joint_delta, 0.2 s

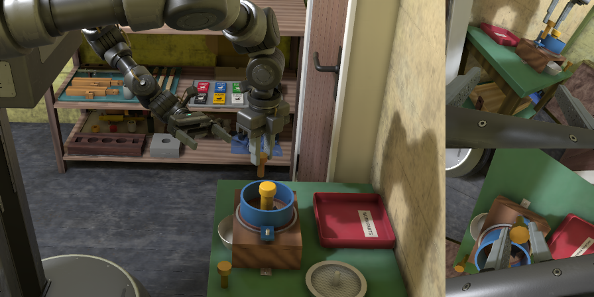R joints 102 0 -129 80 -53 19 -140, 569 -70 155, 0 0 -100, 75 66 0, 27. L joints 2 43 -52 103 8 12 -138, 444 145 61, 67 -74 -9, -71 -67 22, 110. Torso joints 703. Camera 525 -1077 793, -3 85 -52, 100 4 0

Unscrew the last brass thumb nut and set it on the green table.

R464480529505481458628473
